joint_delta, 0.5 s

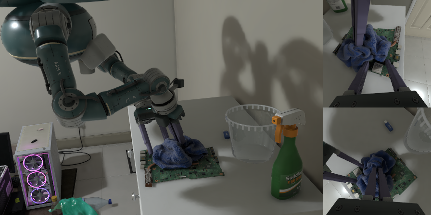R joints 3 44 -2 106 59 -81 155, 346 -270 1015, 31 29 -90, 62 -78 -4, 6. L joints 38 -13 -76 61 -139 44 -11, 292 -223 968, 15 -64 -76, -97 -23 0, 50. Torso joints 738. Camera 124 -1236 1512, 16 91 -37, 98 -20 -6

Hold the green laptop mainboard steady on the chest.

R482471479448471554460499 L492498490480496506499500 T499
